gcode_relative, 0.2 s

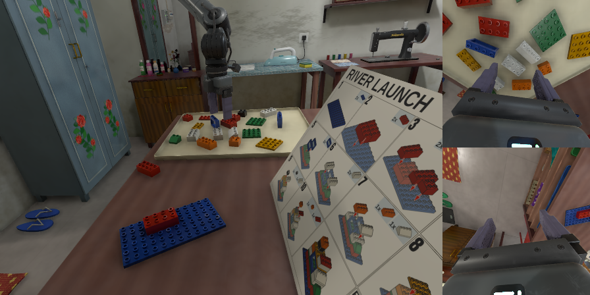R 280 -146 213, 0 0 -100, 0 100 0, 94. L 65 424 90, 0 -1 -100, 98 21 0, 75. Base. Camera 809 172 351, -85 28 -45, 35 93 -9

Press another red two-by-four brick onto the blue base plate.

T2 G91 G1 X-37.0 Y28.5 Z-1.9 A-0.1 B-0.1 C0.9 S75.2
